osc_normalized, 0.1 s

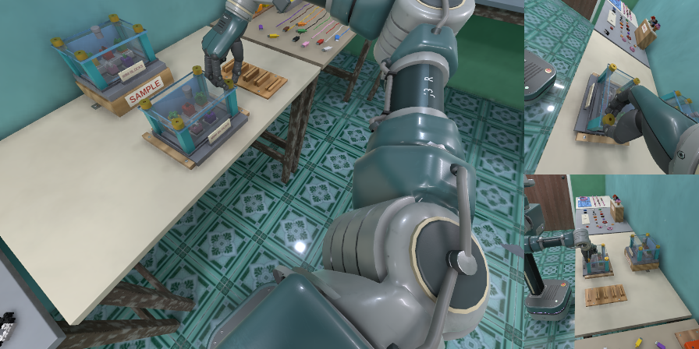R 533 -309 122, 0 0 -100, 5 100 0, 18, tips 13 29 124, 23 61 125, 6 63 125, -10 43 56, -22 41 51. Base. Head -41 57. Camera 106 -50 455, 41 -36 -84, -65 -76 0

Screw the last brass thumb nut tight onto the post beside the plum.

[0.001, 0.000, -0.003, -0.010, -0.006, -0.284, 0.95, 0.000, 0.000, 0.000, 0.000, 0.000, 0.000, 0.000, 0.000, 0.000, 0.000, 0.000, 0.000, 0.000, 0.000, 0.000, 0.000, 0.000, 0.000, 0.000, 0.000]
